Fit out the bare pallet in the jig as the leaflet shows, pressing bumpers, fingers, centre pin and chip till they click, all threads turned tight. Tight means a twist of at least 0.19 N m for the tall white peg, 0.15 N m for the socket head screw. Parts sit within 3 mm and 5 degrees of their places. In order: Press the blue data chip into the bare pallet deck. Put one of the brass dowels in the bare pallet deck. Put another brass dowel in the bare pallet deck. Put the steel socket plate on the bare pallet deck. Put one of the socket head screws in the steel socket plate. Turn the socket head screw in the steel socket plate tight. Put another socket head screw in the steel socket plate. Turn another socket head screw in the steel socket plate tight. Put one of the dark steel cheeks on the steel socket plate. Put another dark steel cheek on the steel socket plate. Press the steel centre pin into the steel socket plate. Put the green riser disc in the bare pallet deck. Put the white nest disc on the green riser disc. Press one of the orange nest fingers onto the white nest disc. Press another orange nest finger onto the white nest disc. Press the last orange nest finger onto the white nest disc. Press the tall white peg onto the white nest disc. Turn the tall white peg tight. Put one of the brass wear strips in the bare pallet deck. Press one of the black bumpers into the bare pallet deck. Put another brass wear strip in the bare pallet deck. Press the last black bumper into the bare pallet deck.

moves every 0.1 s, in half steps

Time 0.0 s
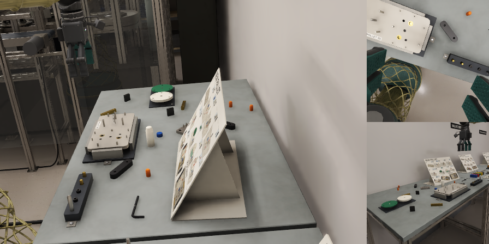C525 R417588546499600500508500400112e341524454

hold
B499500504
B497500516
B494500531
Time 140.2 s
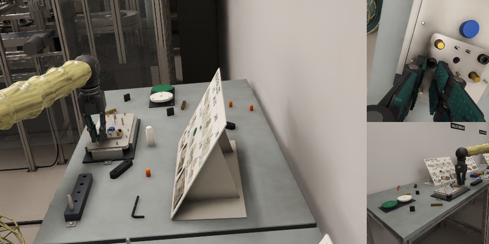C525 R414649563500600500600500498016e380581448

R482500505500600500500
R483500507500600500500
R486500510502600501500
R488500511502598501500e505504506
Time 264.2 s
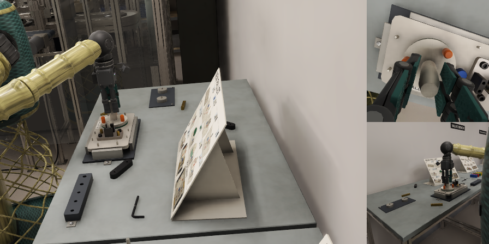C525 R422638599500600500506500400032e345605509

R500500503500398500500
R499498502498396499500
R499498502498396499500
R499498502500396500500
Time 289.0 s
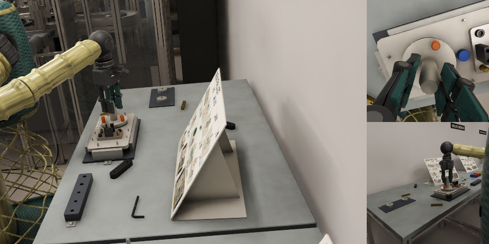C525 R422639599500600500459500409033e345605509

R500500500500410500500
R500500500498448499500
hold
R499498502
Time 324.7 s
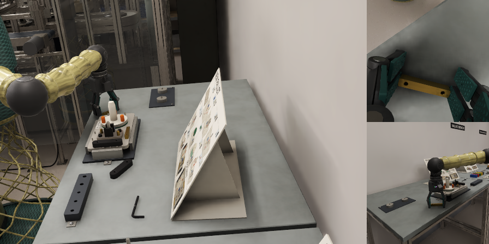C525 R403662650500600500573500569071e378599532

R500472497500498500490
R502460487500492500500
R505452472500486500500e477486477
R510444451500480500500
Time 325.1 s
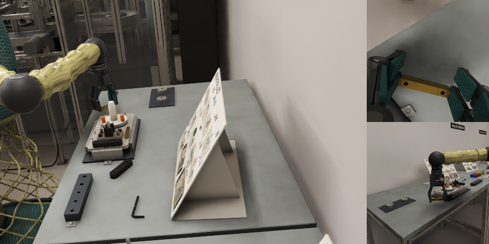C525 R404653645500600501567499574071e375596529

R515438430499474502500
R516440411499470502500
R514446397500466500500e417484434
R509458386498466499500e406494432
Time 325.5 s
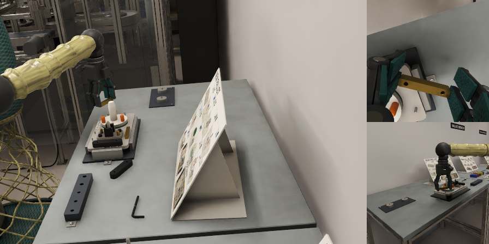C525 R408641625500600501548499588071e360591516

R502470382498466499500e403496439
R495480382497466500500e398496440
R488490382497466500500e394500445
R482500383497466500500
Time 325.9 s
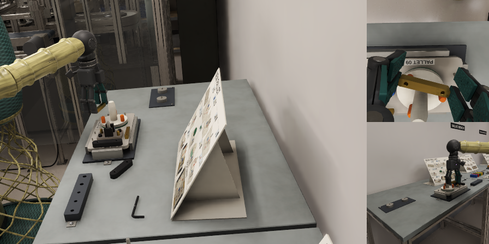C525 R406638599500600501524499597071e338590503

R480508386498468499500
R485512396500470500500
R490514413499474502500
R495514433497480500500
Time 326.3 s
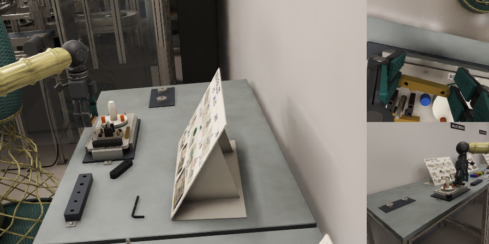C525 R404641577499600501502499600071e317591496

R499510453498486499500
R498506474498492499500
hold
R500500503
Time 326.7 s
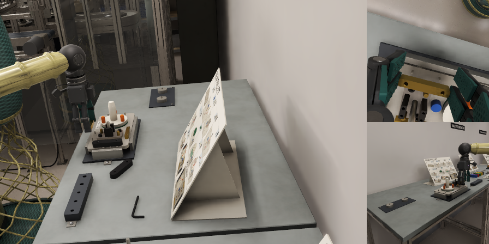C525 R403642573500600500497500600071e312591494

R500500503
hold
hold
R502512504
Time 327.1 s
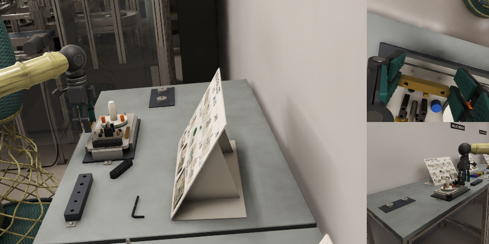C525 R404643573500600500497500600071e312591494

R504524505500498500500
R504528505
R500524503
R499518502
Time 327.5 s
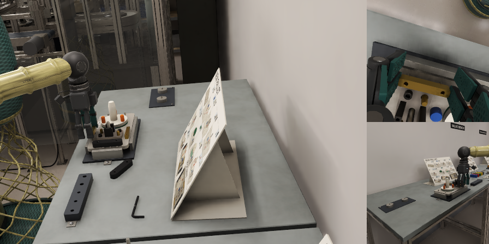C525 R404649573500600500497500600071e313591495

R499512502
R499514502
R499518502
R499512502
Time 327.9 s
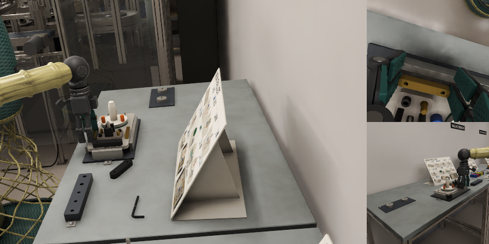C525 R404652573500600501497499600072e312592495

hold
hold
R499504502500500500510
R499504502500500500506
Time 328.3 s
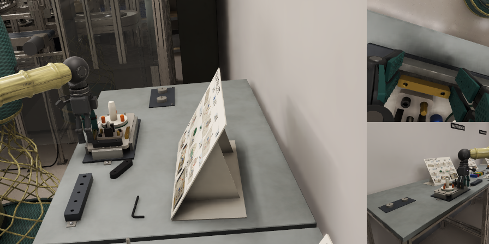C525 R404652573500600501497499600076e312592495

hold
hold
R502490501
R502476501
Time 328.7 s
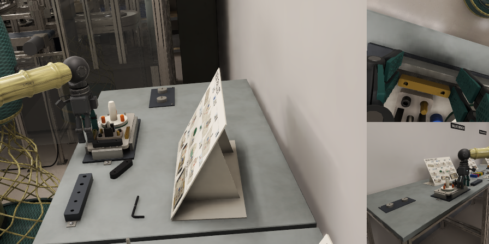C525 R404651573500600501497499600078e312592495

R499466502
R499464502
R499472502
hold
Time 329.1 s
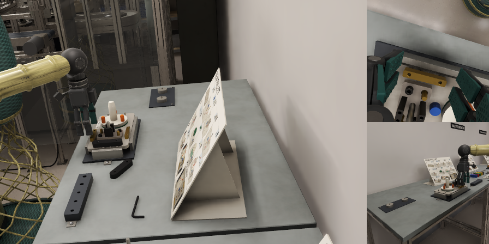C525 R404645573500600501497499600078e312591495

hold
hold
R508478489500522500460
R519456477500548500460
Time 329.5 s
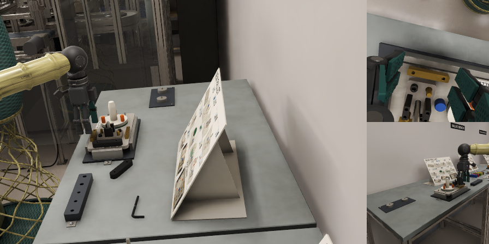C525 R405642571500600501508499600066e312591495

R532452461500564500460
R541460448499572502500
R548470438500576500500
R549480437500576500500
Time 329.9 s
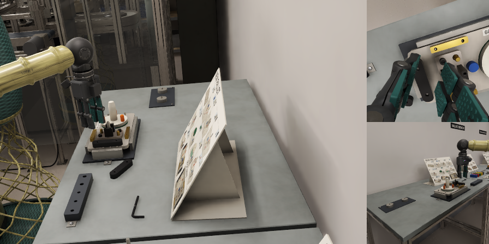C525 R415634560500600501559499581035e313590495

R550492435500576500500
R552502436498576499500
R550514435498576499500
R549524437498578499500
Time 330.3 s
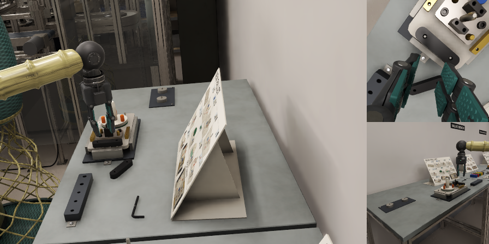C525 R426636545500600501593500536035e316590496

R547536440498578499500
R542546447498576499500
R534558455498574499500e514510505
R527564465498572499500e512512504
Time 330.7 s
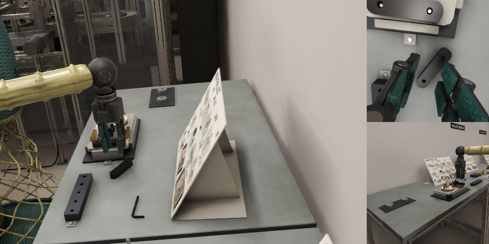C525 R435647534499600500598501479035e320591497

R519558477498562499500
R511546488498546499500
R503526500498526499500
R499506504
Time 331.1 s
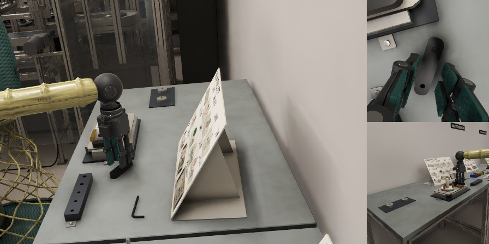C525 R437655531499600500587501452035e322592497

hold
hold
R498498506
hold
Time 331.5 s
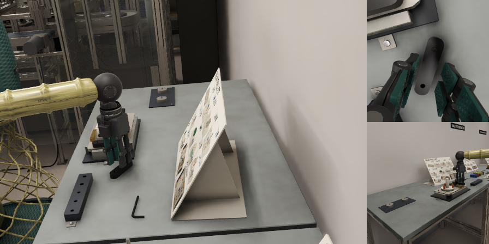C525 R437655531500600500588500452035e322592497

R498498506
R499498509
R499500509
hold
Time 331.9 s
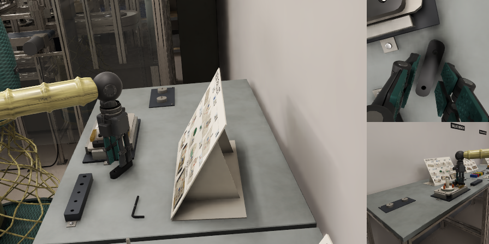C525 R437655532500600500588500452035e322592497

hold
hold
R501518498
R501532498
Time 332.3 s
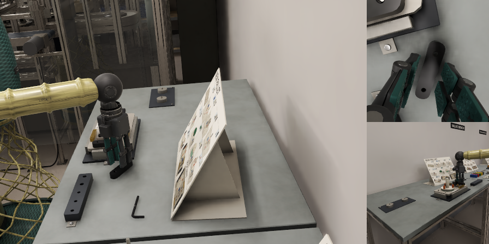C525 R437657533500600500588500452035e322592497

R501534498
R501526498
R500514497
hold
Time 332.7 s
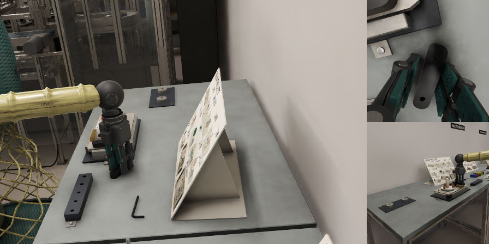C525 R437661532500600500588500452035e322593497

hold
hold
R500500500
hold
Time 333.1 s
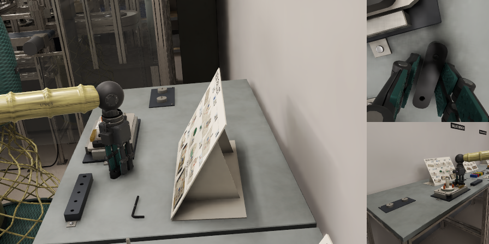C525 R437662532500600500588500452035e322593497

R500498500
R501498498
hold
R499498502
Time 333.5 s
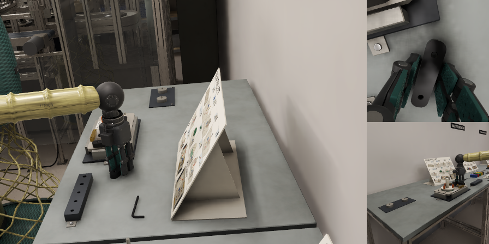C525 R437662531500600500588500452035e322593497

hold
hold
R499496504500500500465
hold
